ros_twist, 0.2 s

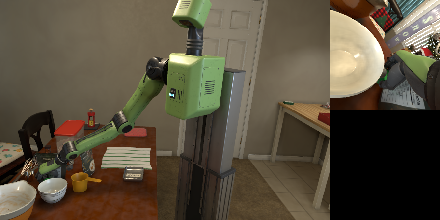R 470 -524 30, -5 -29 -96, 92 -39 7, 33, tips 15 23 124, 21 71 125, 3 72 126, -12 66 122. Base. Camera 808 692 773, -64 -71 -28, -75 66 6

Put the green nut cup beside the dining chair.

twist: {linear: {x: 0.002, y: -0.002, z: 0.003}, angular: {x: 0.00, y: 0.00, z: 0.00}}
gripper: {position: 0.019}
thumb: {thumb_x: 0.000, thumb_y: -0.012, thumb_z: 0.001}
index: {index_x: 0.003, index_y: 0.008, index_z: 0.000}
middle: {middle_x: 0.000, middle_y: 0.000, middle_z: 0.000}
ring: {ring_x: 0.000, ring_y: 0.000, ring_z: 0.000}
cmd_vel: {linear: {x: 0.000, y: 0.000}, angular: {z: 0.00}}
